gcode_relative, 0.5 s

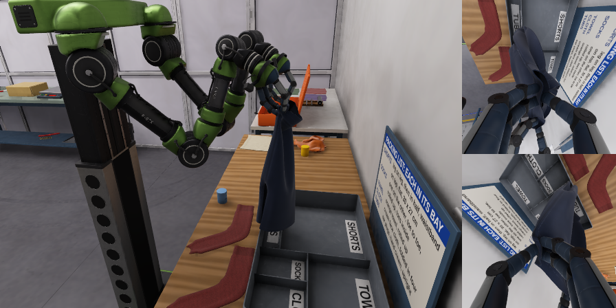R 590 -64 578, 43 8 -90, -80 50 -34, 0, tips 0 -8 146, 12 10 147, -12 6 146. L 590 52 578, 25 -37 -89, 96 1 26, 0, tips 0 11 144, 12 -7 145, -12 -4 146. Base. Camera 663 -967 849, -23 88 -42, 97 23 -5

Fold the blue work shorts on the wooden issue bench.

T1 G91 G1 X-0.8 Y1.0 Z0.4
T2 G91 G1 X-0.8 Y1.0 Z0.3 A-0.1 B0.1 C0.0 S0.0
M100 (base) 0.6 0.6 0.1
